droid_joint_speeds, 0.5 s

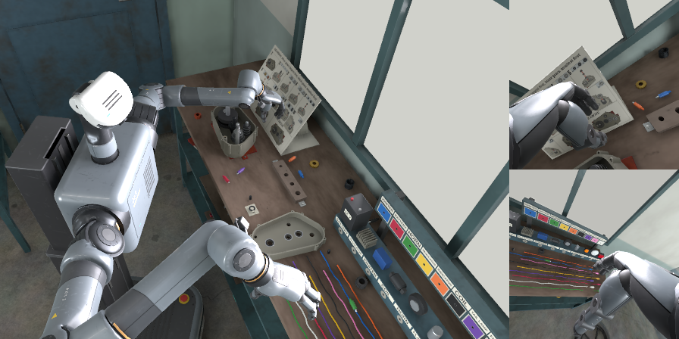R joints 51 101 -21 125 92 -79 46, 517 -299 450, 0 0 -100, 100 0 0, 96, tips 17 -13 122, 29 106 123, 6 107 125, -18 107 121. L joints -20 62 21 115 41 -74 44, 456 571 187, -1 0 -100, -81 -59 0, 45, tips 17 -16 124, 26 -78 124, 6 -77 125, -13 -40 66. Torso joints 687. Base. Camera 451 -707 1303, -2 66 -75, 99 9 5

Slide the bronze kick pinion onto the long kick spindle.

[0.00, 0.00, 0.00, 0.00, 0.00, 0.00, 0.00, 0.00, 0.000, 0.000, 0.000, 0.000, 0.000, 0.000, 0.000, 0.000, 0.000, 0.000, 0.000, 0.000, 0.88, 0.20, -0.68, -0.46, 0.17, 0.04, -0.15, 0.53, 0.000, 0.000, 0.000, 0.000, 0.000, 0.000, 0.000, 0.000, 0.000, 0.000, 0.000, 0.000, 0.000, 0.000, 0.000, 0.000]
